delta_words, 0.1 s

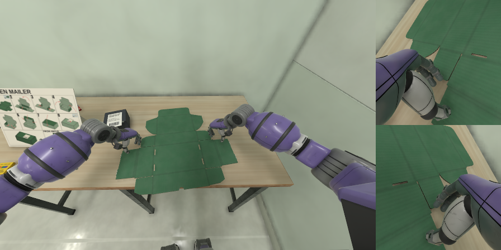R 154 529 410, 14 99 -5, -66 13 74, 45, tips 15 16 124, 24 76 126, 6 77 125, -10 40 66. L -276 531 349, -12 99 -8, -41 -12 -90, 47, tips 15 -16 124, 25 -80 126, 6 -77 125, -10 -40 66. Base. Camera 571, 0 73 69, 100 0 0

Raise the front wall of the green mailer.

R left 23 up 9 near 6 tipnear 1 ccw 7 tipleft 1 open 1t500500500i500501499m500500500r500500500 L right 12 up 13 near 18 tipaway 3 tipright 1 close 1t500500500i499503500m500500500r500501500 B500500500
